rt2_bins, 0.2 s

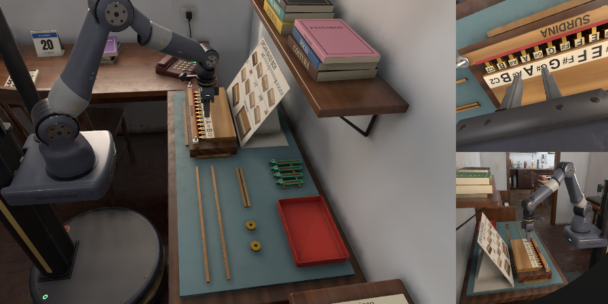R 519 198 123, 0 0 -100, 0 100 0, 34. Base. Camera 444 -788 830, 12 72 -68, 99 -13 4

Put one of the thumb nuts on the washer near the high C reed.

0 136 91 128 128 129 128 177 128 128 128
